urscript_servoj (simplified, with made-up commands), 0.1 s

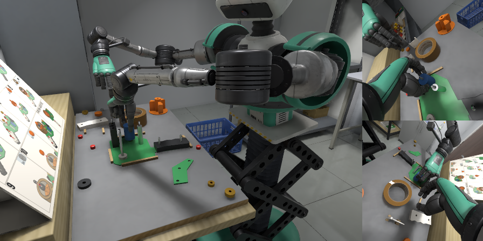R joints 76 52 -46 84 107 -96 -60, 521 -241 150, -1 0 -100, -2 100 0, 19, tips 15 30 124, 23 64 126, 6 64 126, -10 40 66, -22 39 60. L joints 109 21 -104 88 116 -46 -28, 495 -87 80, 1 0 -100, -8 100 0, 29, tips 15 -24 124, 24 -68 125, 6 -69 125, -10 -42 56, -22 -41 51. Torso joints 211. Base. Camera 587 643 440, -33 -84 -43, -93 36 -1
right: servoj([1.3316, 0.9103, -0.8109, 1.4647, 1.8637, -1.6723, -1.0421])
right: rq_move(205)
right: set_thumb([0.015, 0.030, 0.124])
right: set_index([0.023, 0.064, 0.126])
right: set_middle([0.006, 0.064, 0.126])
right: set_ring([-0.010, 0.040, 0.066])
right: set_little([-0.022, 0.039, 0.060])
left: servoj([1.9034, 0.3697, -1.8109, 1.5404, 2.0159, -0.8043, -0.4868])
left: rq_move(178)
left: set_thumb([0.015, -0.024, 0.124])
left: set_index([0.024, -0.068, 0.125])
left: set_middle([0.006, -0.069, 0.125])
left: set_ring([-0.010, -0.042, 0.056])
left: set_little([-0.022, -0.041, 0.051])
set_torso([0.211])
set_base([0.000, 0.000, 0.0000])

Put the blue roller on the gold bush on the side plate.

right: servoj([1.3293, 0.9105, -0.8116, 1.4648, 1.8632, -1.6708, -1.0433])
right: rq_move(206)
right: set_index([0.023, 0.063, 0.126])
right: set_ring([-0.010, 0.041, 0.066])
left: servoj([1.9197, 0.3732, -1.8043, 1.5446, 2.0272, -0.8167, -0.4824])
left: rq_move(169)
left: set_thumb([0.015, -0.022, 0.124])
left: set_index([0.024, -0.071, 0.125])
left: set_middle([0.006, -0.070, 0.125])
left: set_ring([-0.010, -0.041, 0.056])
left: set_little([-0.021, -0.041, 0.052])
set_torso([0.212])
set_base([0.000, 0.000, -0.0002])
